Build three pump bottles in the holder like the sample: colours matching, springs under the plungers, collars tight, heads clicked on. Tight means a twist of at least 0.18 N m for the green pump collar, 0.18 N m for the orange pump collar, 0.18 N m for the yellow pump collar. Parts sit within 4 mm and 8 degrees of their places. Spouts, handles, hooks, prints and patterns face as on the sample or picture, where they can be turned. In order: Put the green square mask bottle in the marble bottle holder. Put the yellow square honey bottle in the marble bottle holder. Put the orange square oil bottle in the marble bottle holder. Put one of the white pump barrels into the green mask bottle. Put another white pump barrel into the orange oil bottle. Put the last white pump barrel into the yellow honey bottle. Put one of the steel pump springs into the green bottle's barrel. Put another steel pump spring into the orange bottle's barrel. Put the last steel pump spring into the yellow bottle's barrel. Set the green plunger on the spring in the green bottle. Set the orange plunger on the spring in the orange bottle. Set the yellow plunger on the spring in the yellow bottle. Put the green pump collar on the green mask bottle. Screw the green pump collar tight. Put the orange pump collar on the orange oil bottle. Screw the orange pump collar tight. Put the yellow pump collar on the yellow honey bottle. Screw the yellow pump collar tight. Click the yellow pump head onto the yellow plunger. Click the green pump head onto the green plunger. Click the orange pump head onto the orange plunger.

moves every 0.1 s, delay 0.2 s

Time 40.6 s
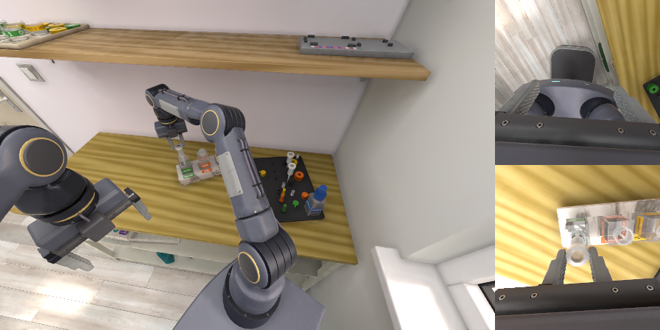C548 R426637399500600500593500538033e486569348 L437594284500600500559500581110e439533206 E446547

R500524499
R501519499
R501511499
R501505499
hold
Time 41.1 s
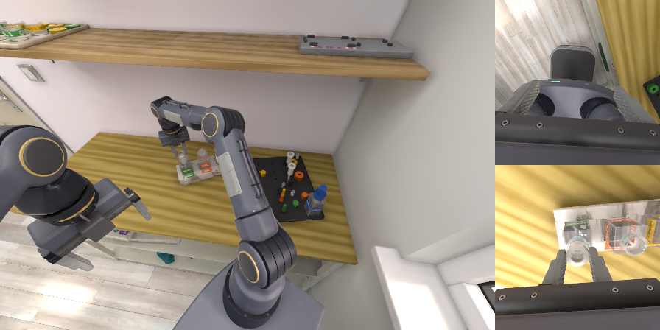C548 R426647399500600500593500538033e486572350 L437594284500600500559500581110e439533206 E446547

R500499499
hold
R500499499500500500513
hold
R500499498
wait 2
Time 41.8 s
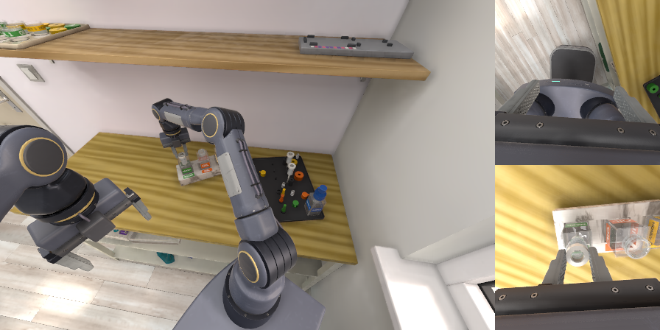C548 R426648399500600500593500538041e486572350 L437594284500600500559500581110e439533206 E446547

hold
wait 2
R503490499
R508481499
R521479500e518488498
R536484500e529484498
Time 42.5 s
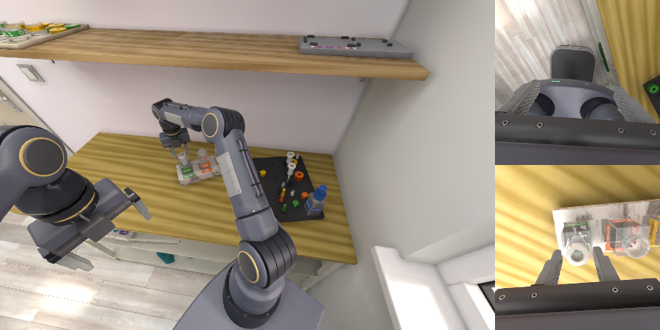C548 R427645399500600500593500538046e487570349 L437594284500600500559500581110e439533206 E446547

R551491501
R561497502
R565501502
R566502502
R567501502
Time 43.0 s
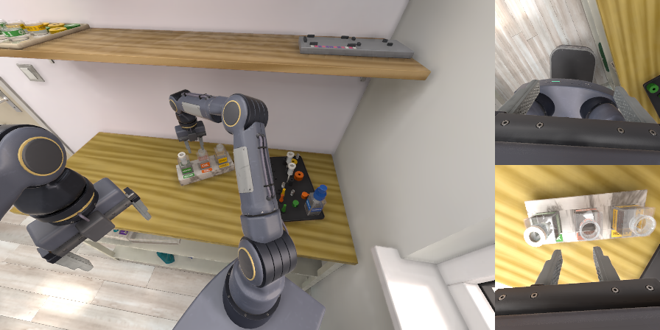C548 R455640400500600500593500538046e507559345 L437594284500600500559500581110e438533206 E446547

R565501502
R566502503
R566502502
R567502502
R567502502
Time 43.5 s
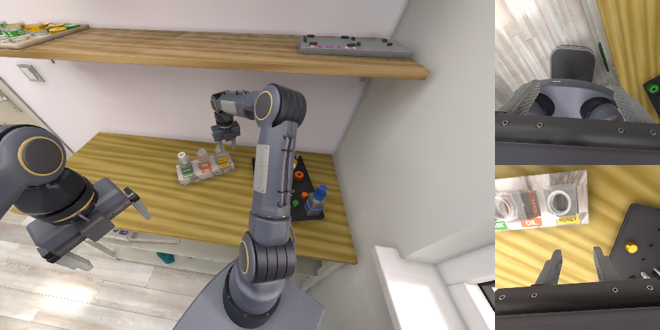C548 R487641402500600500593500538046e523552337 L437594284500600500559500581110e438533206 E446547

R566502502
R566502502e520500494
R566503502
R564504502
R562504502
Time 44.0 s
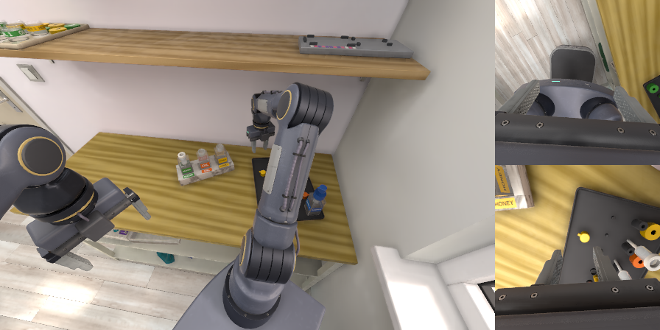C548 R526643404500600500593500538046e534551333 L437594284500600500559500581110e438533206 E446547

R558504502
R543505501
R529505500
R513503499
R504500499
